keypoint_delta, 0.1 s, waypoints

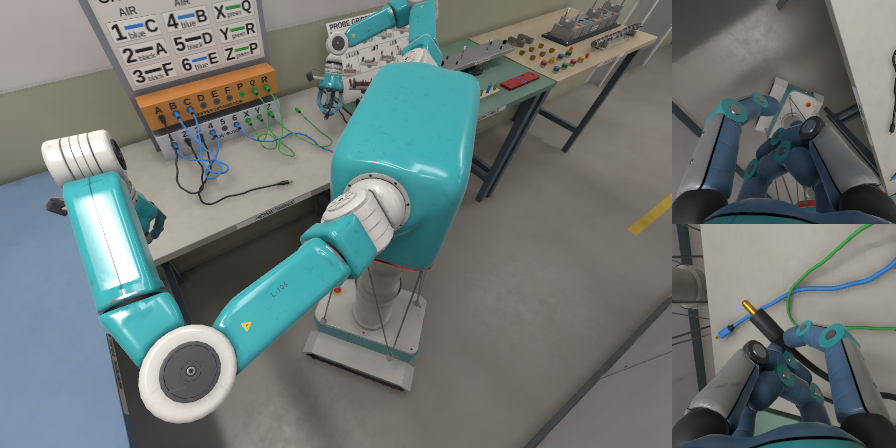R -18 642 1010, -13 87 -47, 23 49 84, 0, tips 0 18 95, 9 0 119, 0 -16 67, -8 0 119. L -342 483 346, -15 98 14, -76 -20 62, 0, tips 0 -18 95, 15 0 123, 0 16 67, -15 0 123. Base. Camera 1597, 1 78 62, 100 -1 0

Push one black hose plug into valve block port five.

R477457482463501516473500512t500505488i487500492m500500509r512500492 L500500501501501499501501499t500494490i501500499m500501509r500500500 B500500500
